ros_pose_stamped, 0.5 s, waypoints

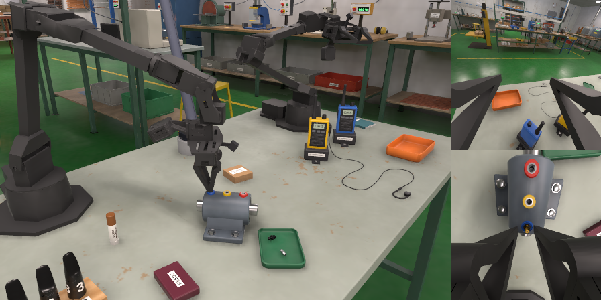R 352 -211 894, 0 0 -100, 75 -66 0, 21. L 258 477 1121, 94 -23 -25, -21 -97 8, 66. Camera 878 -609 1250, -70 59 -39, 65 76 0
right_pose: {position: {x: 0.3522, y: -0.2106, z: 0.8944}, orientation: {x: -0.912, y: -0.411, z: -0.001, w: 0.001}}
right_gripper: {position: 0.0214}
left_pose: {position: {x: 0.2584, y: 0.4774, z: 1.1212}, orientation: {x: 0.789, y: -0.060, z: 0.604, w: 0.099}}
left_gripper: {position: 0.0660}

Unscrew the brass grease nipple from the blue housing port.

right_pose: {position: {x: 0.3534, y: -0.2119, z: 0.8944}, orientation: {x: -0.915, y: -0.404, z: -0.001, w: 0.000}}
right_gripper: {position: 0.0000}
left_pose: {position: {x: 0.2584, y: 0.4774, z: 1.1211}, orientation: {x: 0.789, y: -0.060, z: 0.604, w: 0.099}}
